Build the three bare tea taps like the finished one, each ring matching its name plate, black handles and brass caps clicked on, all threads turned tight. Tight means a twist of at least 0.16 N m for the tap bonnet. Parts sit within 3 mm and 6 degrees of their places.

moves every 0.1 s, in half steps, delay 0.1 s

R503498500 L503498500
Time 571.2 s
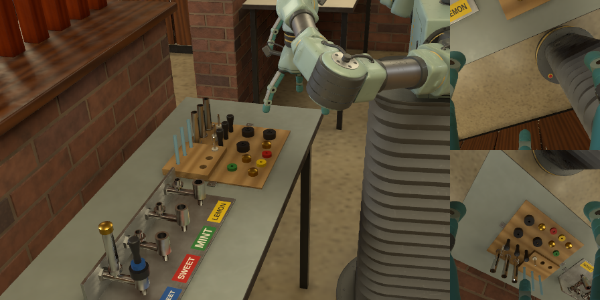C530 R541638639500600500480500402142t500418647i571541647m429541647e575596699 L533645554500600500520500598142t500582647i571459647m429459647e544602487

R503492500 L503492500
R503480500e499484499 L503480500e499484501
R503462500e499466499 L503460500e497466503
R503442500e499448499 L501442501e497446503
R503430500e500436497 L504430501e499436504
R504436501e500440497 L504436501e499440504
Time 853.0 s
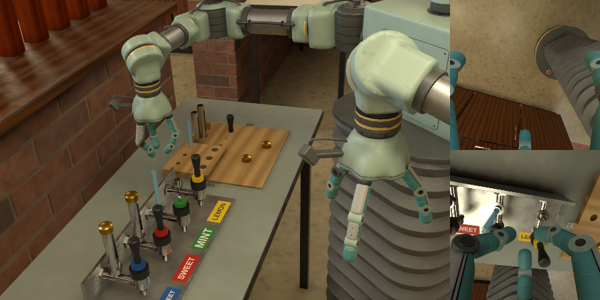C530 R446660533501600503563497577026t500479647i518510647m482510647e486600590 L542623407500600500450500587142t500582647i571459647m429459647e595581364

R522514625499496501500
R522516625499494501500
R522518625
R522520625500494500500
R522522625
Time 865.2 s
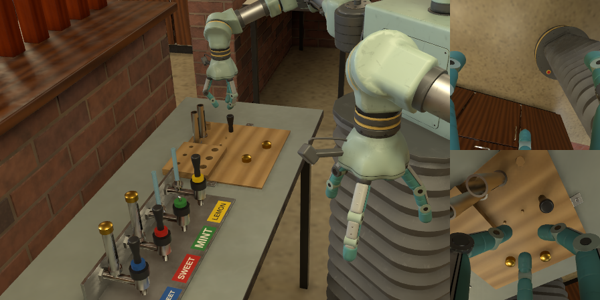C530 R486681633500600499599500513036t500474646i522513647m477513647e551597636 L542623407500600500450500587142t500582647i571459647m429459647e595581365

R518552542
R510550518
R504534504
hold
hold
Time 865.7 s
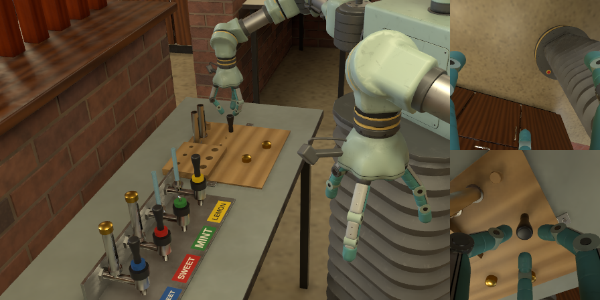C530 R488691641500600500599500517036t500474646i522513647m477513647e552601636 L541623407500600500450500587142t500582647i571459647m429459647e595581364

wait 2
R501512499
R501528499
R501542499
R503544500
R503532500
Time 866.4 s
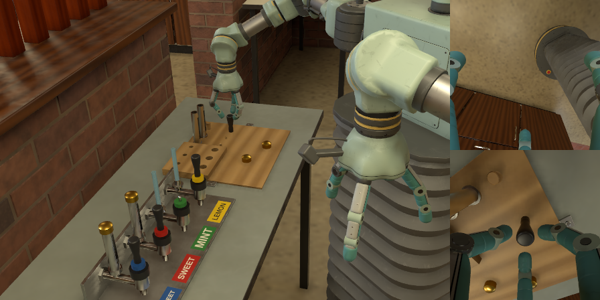C530 R488695641500600500599500517036t500474646i522513647m477513647e550602635 L542623407500600500450500587142t500582647i571459647m429459647e595581365

hold
hold
hold
hold
Rt500503500i496498500m504498500
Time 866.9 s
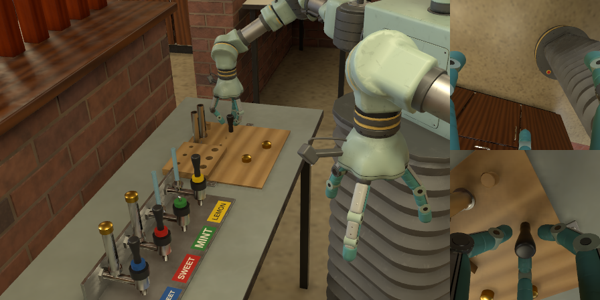C530 R488700641500600500599500517036t500474646i522513647m477513647e548604635 L542623407500600500450500587142t500582647i571459647m429459647e595581364

Rt500504500i496497500
Rt500504500i496497500m504498500
Rt500504500i495497500m504497500
Rt500504500i495498500m504497500
Rt500504500i495498500m504497500
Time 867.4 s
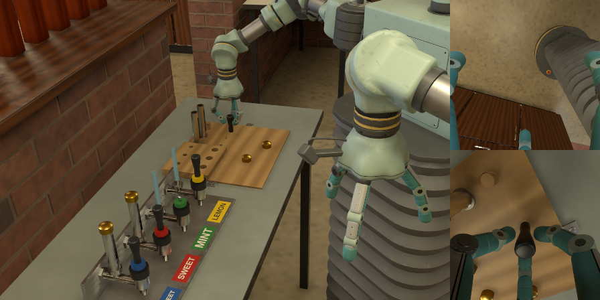C530 R488700641500600500599500517025t500479646i517510647m482510647e548604635 L541623407500600500450500587142t500582647i571459647m429459647e595581364

Rt500504500i495497500m505498500
Rt500504500i495497500m505498500
Rt500501500i498499499m502499499
Rt500503498i494496496m506497496
R503494500t500505497i492495495m507496495
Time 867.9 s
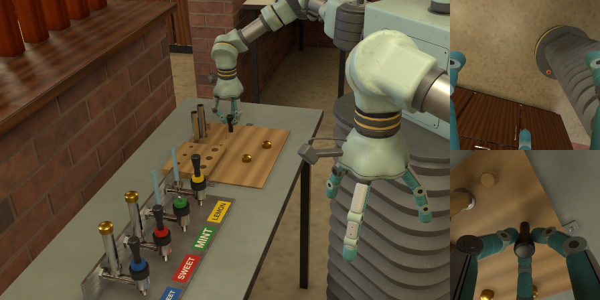C530 R488700641500600500599500517018t500482647i514508648m485508647e548604635 L542623407500600500450500587142t500582647i571459647m429459647e595581365

R501476499i493496496m507496496
R503454497
R500428489e520480505
R496414475
R488416442m506497498
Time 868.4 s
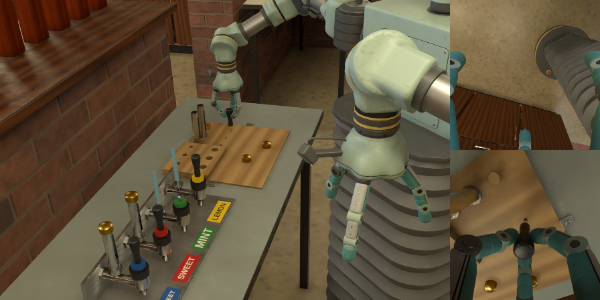C530 R488692640500600500599500517017t500483646i514508646m486508646e550601635 L541623407500600500450500587142t500582647i571459647m429459647e595581364

R480428410
R474438385
R471444376500498500500e463490495
R471446373e456498491
R471448373e446502490
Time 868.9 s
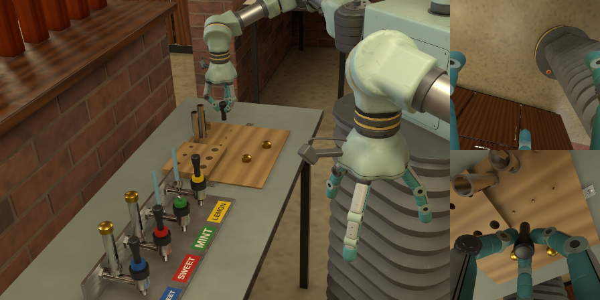C530 R483678620500600500599500517017t500483646i513508646m486508646e550596635 L541623407500600500450500587142t500582647i571459647m429459647e595581365

R471448373e435502488
R472450375
R472450375500498500500
R471450373m506496497
R472452372
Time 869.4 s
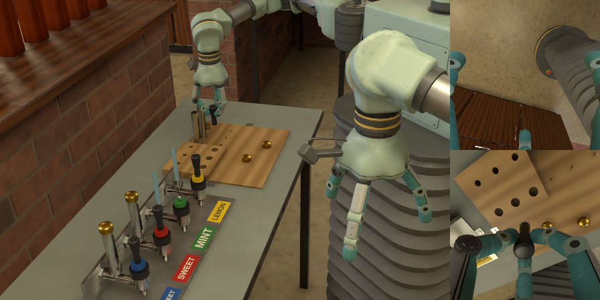C530 R477668593500600500598500518017t500483646i513508646m486508646e537596632 L542623407500600500450500587142t500582647i571459647m429459647e595581364

R471452371499498499500
R472454372
R471454371
R472456372
R471458371
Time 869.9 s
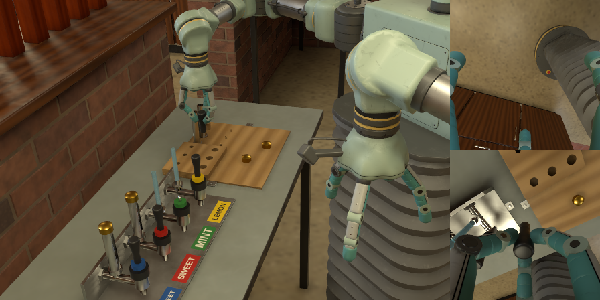C530 R471658566500600500598500519017t500483646i513508646m486508646e517597622 L541623407500600500450500587142t500582647i571459647m429459647e595581364

R471462371500498500500
R469470369e401490404 Le496500502
R471486371
R471504371499498501500
R472530375
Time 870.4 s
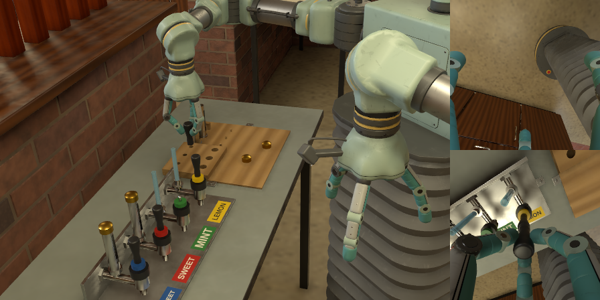C530 R464653538501600500598499520017t500483646i513508646m486508646e496596604 L541623407500600500450500587142t500582647i571459647m429459647e595581364

R475550380
R477560393
R480558407
R485552437
R493544463
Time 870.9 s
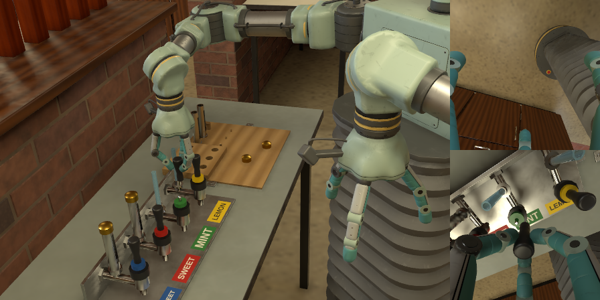C530 R459664514500600500598500521017t500483646i513508646m486508646e483600583 L541623407500600500450500587142t500582647i571459647m429459647e595581364

R500528486
hold
hold
R501498501
hold
